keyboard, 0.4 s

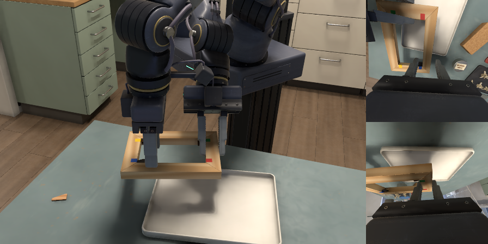R 58 423 581, 0 76 -65, 100 0 -1, 25. L -52 390 530, 0 100 0, -1 0 -100, 44. Camera 1316, 0 53 85, 100 0 0

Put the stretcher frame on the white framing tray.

R> x25 L> a1 f20
